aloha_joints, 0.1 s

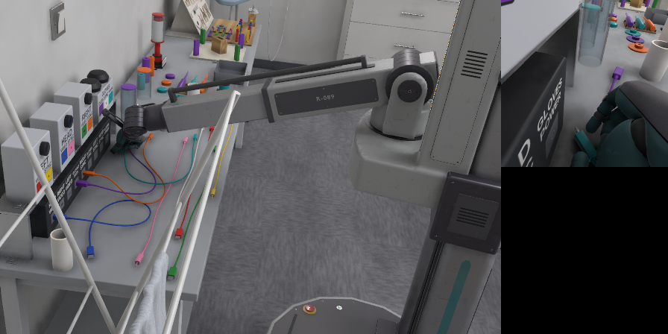R joints -5 70 271 -50 -53 126, 874 -43 2, 50 3 -87, 7 -100 0, 10, tips 17 28 104, 18 68 105, 6 36 87, -8 31 78, -18 32 70. Torso joints 701. Base. Camera 61 1417 874, 22 -85 -48, -95 -30 10
[-0.085, 1.226, 0.271, -0.866, -0.931, 2.199, 0.10, 0.017, 0.028, 0.104, 0.018, 0.068, 0.105, 0.006, 0.036, 0.087, -0.008, 0.031, 0.078, -0.018, 0.032, 0.070, 0.701, 0.000, 0.000, 0.000]

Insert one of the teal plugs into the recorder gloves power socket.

[-0.083, 1.218, 0.273, -0.871, -0.924, 2.205, 0.11, 0.017, 0.027, 0.104, 0.017, 0.067, 0.105, 0.007, 0.036, 0.087, -0.008, 0.031, 0.078, -0.018, 0.032, 0.070, 0.701, 0.000, 0.000, 0.000]
